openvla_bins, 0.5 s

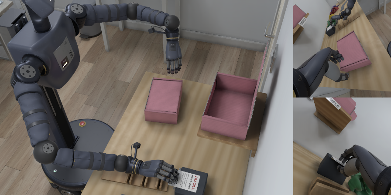R 109 318 1367, 84 52 17, 44 -46 -77, 16, tips 15 31 124, 21 63 125, 4 60 125, -12 62 121, -28 63 109. L 119 -152 1688, 7 67 74, 1 -74 67, 48, tips 15 -14 125, 21 -77 125, 4 -77 125, -13 -79 122, -27 -78 109. Base. Camera 1313, -6 -67 -74

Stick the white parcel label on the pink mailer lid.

129 129 128 128 128 128 7 128 132 128 128 123 128 128 124 128 128 123 128 127 123 128 128 128 128 128 128 128 70 128 122 127 128 132 128 128 131 128 128 131 127 128 129 128 128 128 128
